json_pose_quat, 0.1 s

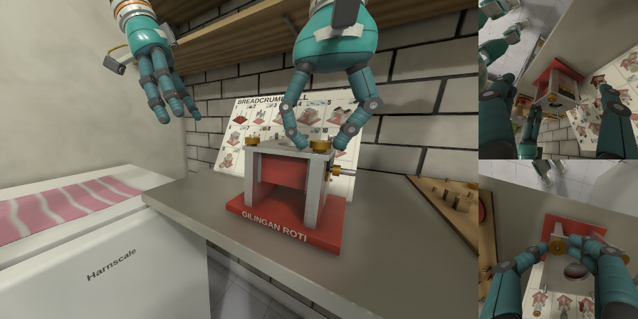R 368 -216 159, 0 1 -100, 62 78 0, 32, tips 0 -25 146, 12 24 147, -12 24 147. L 515 -44 197, -14 -40 -91, 94 -34 0, 126, tips 0 75 146, 12 -74 146, -12 -74 147. Base. Head -20 14. Camera 196 -32 184, 91 -33 -24, -34 -94 0
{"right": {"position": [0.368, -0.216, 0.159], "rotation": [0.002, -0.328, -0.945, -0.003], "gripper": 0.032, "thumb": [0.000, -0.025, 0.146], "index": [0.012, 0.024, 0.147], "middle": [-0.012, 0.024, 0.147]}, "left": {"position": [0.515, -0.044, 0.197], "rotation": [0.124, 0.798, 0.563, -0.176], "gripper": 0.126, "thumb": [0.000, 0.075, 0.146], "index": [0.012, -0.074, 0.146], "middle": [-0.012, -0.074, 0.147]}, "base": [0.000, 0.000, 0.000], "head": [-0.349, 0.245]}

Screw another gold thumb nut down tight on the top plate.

{"right": {"position": [0.368, -0.216, 0.158], "rotation": [0.002, -0.345, -0.939, -0.003], "gripper": 0.022, "thumb": [0.000, -0.021, 0.146], "index": [0.012, 0.020, 0.147], "middle": [-0.012, 0.019, 0.147]}, "left": {"position": [0.515, -0.044, 0.196], "middle": [-0.012, -0.074, 0.146]}}
